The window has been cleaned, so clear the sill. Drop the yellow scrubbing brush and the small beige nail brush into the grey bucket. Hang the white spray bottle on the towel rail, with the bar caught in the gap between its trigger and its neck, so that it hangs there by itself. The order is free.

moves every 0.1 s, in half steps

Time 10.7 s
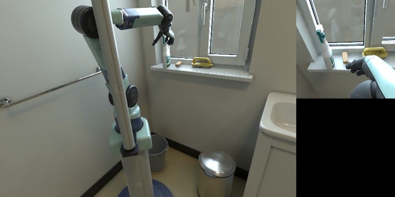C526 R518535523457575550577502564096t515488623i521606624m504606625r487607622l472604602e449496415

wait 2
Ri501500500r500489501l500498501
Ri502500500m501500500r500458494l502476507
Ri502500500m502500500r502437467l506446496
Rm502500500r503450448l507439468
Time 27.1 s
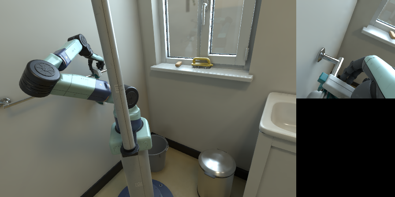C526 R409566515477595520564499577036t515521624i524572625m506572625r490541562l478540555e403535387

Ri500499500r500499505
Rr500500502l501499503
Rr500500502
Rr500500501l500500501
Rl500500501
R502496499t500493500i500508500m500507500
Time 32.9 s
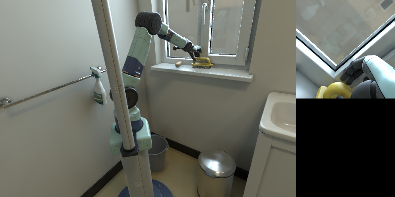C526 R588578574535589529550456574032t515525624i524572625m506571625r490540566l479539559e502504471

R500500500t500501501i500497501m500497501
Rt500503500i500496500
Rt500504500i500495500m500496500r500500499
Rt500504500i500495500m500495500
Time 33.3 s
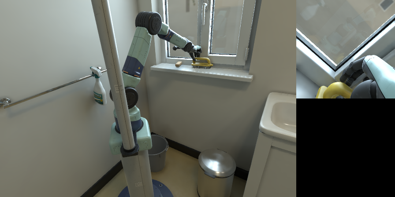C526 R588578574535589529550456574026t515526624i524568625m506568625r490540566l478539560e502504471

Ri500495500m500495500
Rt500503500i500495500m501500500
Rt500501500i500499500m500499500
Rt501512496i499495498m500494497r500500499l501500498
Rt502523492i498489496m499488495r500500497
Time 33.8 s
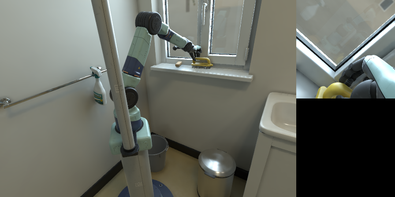C526 R588578574535589529550456574022t515528624i524564625m506566625r490540566l479539559e502504471

Rt503530488i498485495m499485493l501500497
Rt503528489r500500497
Ri498485495m500485494r500500497l501500497
Rr500500497
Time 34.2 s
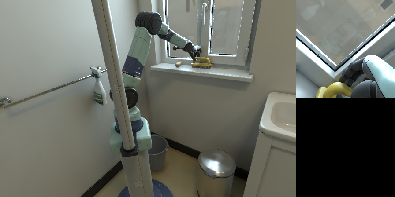C526 R588578574535589529550456574018t516531623i524564625m506565625r490540562l479539556e502504471

Rr500500497l500500498
Rm499486494r500500497l500500498
hold
R499500498r500501498l500501498
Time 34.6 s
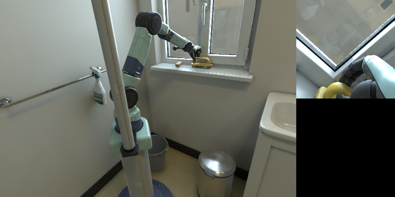C526 R588578574535589529550456574018t516531624i524564625m507565625r490540559l479539553e502504471

R491500489
R481500476
R473498467r499501499l500501499
R471494464
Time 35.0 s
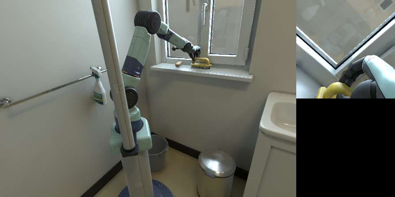C526 R585578571535589529550456574018t516531624i524564625m507565625r490541557l479540552e500502468

R472480465
R475466466r500501499l500501499
R478452471
R480446475
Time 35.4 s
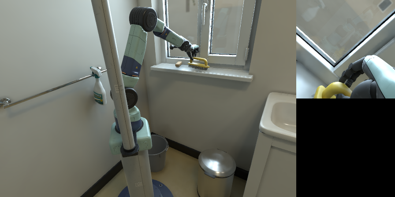C526 R581573565535589529550456574018t516531623i524564625m506564625r490542556l478542551e495498462

R485450479
R488460484
R495478491
R496488498
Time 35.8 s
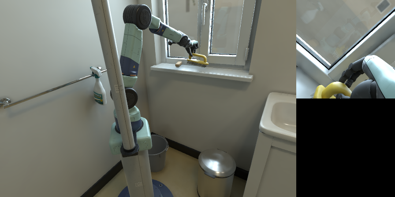C526 R578566562535589529550456574017t517531623i524564625m506563625r490542556l478542551e489496459

hold
hold
R500500500
R498500497t501529488i498484494r500501500
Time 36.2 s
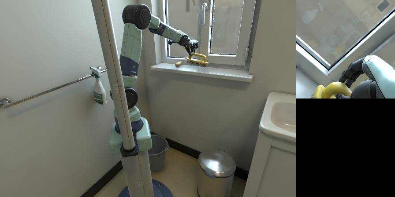C526 R578565562534589529551456574017t516531623i524564625m506563625r490542556l478542551e489496459

R483498487t501530487i497483493m499486494
R462496472498502501500
R433492454498502504500
R413494440497502507500
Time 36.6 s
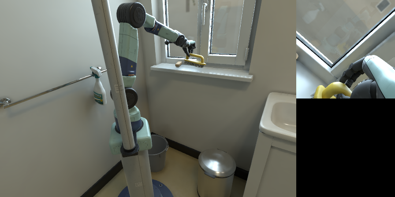C526 R570564556534590528552457574017t516531623i523564625m506563625r490543556l478542551e483494456

R398500431498502508500
R391512430496502509500
R388530434496502509500
R391548442496502509500
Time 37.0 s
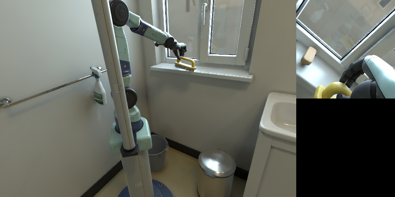C526 R551567545529592527555461574017t516531623i523564625m506563625r490543556l478542551e466490447

R402566457496502509500
R413578468496502509500
R438568479496500509500
R464546487
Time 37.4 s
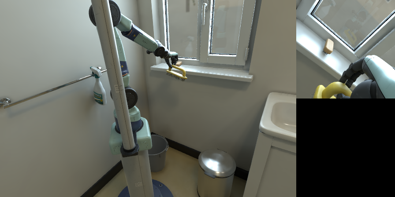C526 R537579539525594524558466574017t516531623i523564625m506563625r490543556l478542551e457490443

R485526495499500503500
R493518500e514500496
R493516500e513500499
R493516500498500501500e513500499
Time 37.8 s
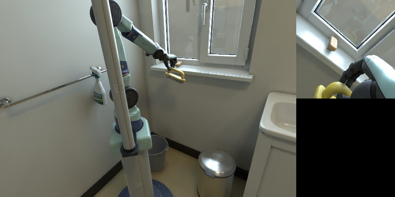C526 R535583539524594524558466574017t516531623i523564625m506563625r490543556l478542551e458490443

R493516500e512500500
R493516500e510500501
R493516500501500502500e508500502
R493516500e507500503
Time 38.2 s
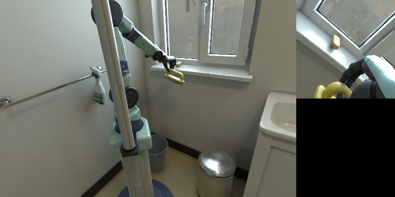C526 R533586539523594523559467574017t516531623i523564625m506563625r490543556l478542551e460490444

R493516500
R495516499
R493514500
R493514500499500503500
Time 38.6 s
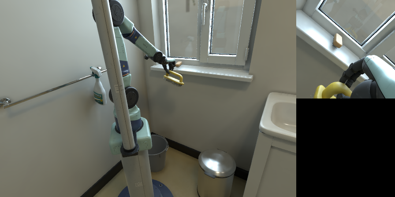C526 R532588539523594524559467574017t516531623i523564625m506563625r490543556l478542551e461490445

R491514501
R488524500
R476558503498502504500t501530488e514502538
R462594507497502507500e522504568
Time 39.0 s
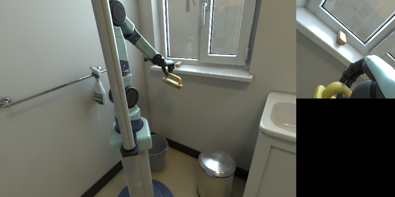C526 R530593539521595523560468574017t515531623i523564625m506564625r490543556l478542551e462490446

R451624511498504508500
R441646510498508508500
R442644509498510508500
R451628508498510508500
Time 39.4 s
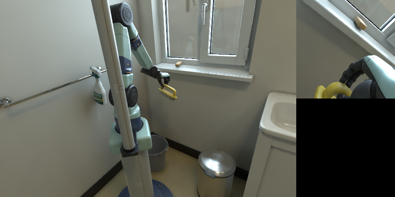C526 R520617541517596521565473571017t515531624i523564625m506564625r490543556l478542551e468493465

R452628510499512510500
R452628510499514510500
R454628509499516510500
R456628508500518507500
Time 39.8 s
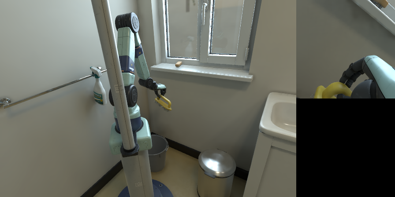C526 R512640543513597520572477565017t515531624i523564625m506564625r490543556l478542551e474502489

R459630509500520507500
R459630509501520509500
R460630508501522509500
R461630509501526509500
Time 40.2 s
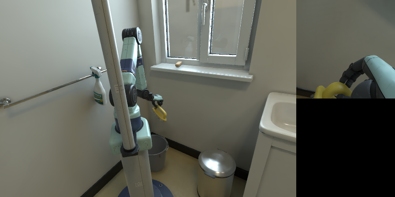C526 R505663545511598519581481555017t515531624i523564625m506564625r490543556l478542551e475521513

R461630509501528509500
R464630510501530509500
R466632509501530509500
R469632507501532509500
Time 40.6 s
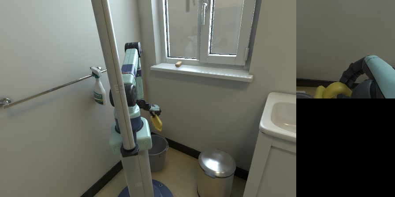C526 R498687546508598517591485539017t515531624i523564625m506564625r490543556l478542551e473543529

R472632508501530509500e498628550
R476632510502528508500e501628541
R480634510501526506500e502630531
R482634509501524506500
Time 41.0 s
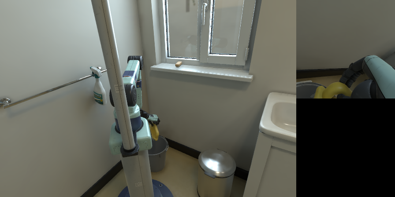C526 R494711548507598517597489523017t515531624i523564625m506564625r490543556l478542551e473566537

R486634508500522507500
R489634509501520506500
R492634510500518504500
R495634510500516504500
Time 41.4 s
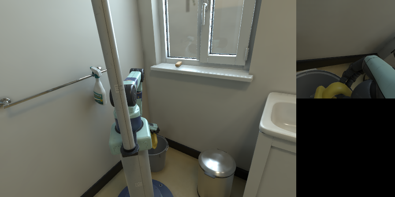C526 R492735550506598517599492511017t514531624i523564625m506564625r490543556l478542551e472589539

R497634511500514504500e508630481
R499632510500514504500
R502626508500512504500
R502614508502510503500
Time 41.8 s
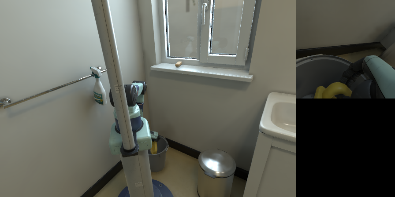C526 R492758551505599516600495502017t514531624i523564625m506564625r490543556l478542551e473613535

R501590506501508502500
R500564504501506502500
R501534502
hold
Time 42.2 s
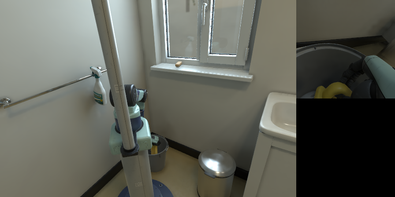C526 R492769552505598517600495499017t514531624i523564625m506564625r490543556l478542551e473626529

hold
hold
Rt502522492i499488496m499489496
Rt500506498i500497499m500497499
Rt500499500i500501500m500501500
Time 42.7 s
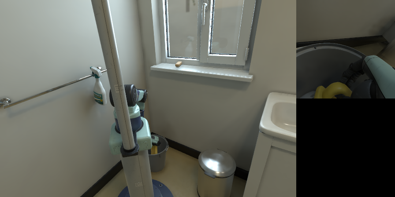C526 R492769552505598517600496499018t514531624i523564625m506564625r490543556l478542551e473626529

Rt500497500i500503500m500503500
Rt500494500i500505500m500505500
Rt501485500i500514500m500513500r500500503l500499501
Rt501487500i500511500r500499504l501498505
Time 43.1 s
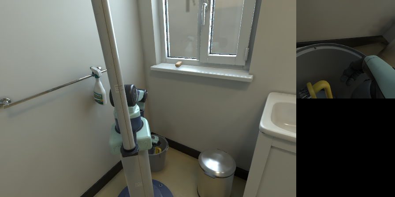C526 R492769552505598517600496499033t514523624i523571625m506571625r490543557l478542551e473626529

Rt501492500r500498507l500498504
Ri501502500r500499504l501499506
Rr500500503
Rr500500502l501500504
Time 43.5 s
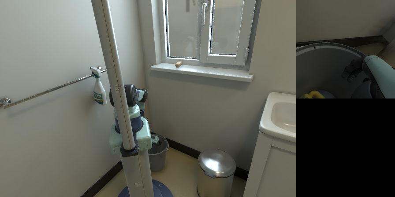C526 R492769552505598517600496499048t515515624i524578625m506578625r490541563l479539557e473626529

Rr500500502l500500502
hold
Rr500499501
Rr500499501
hold
R500496500t500499500i500501500m500501500
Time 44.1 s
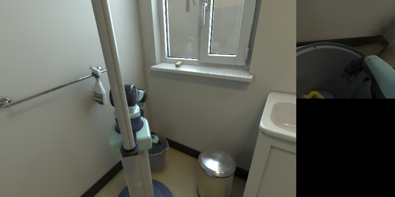C526 R492769552505598517600496499048t515515624i524578625m506578625r490540566l478539559e473626529

R500474500500502500500
R500444500502504499500
R501410502504506500500
R500386500504506500500
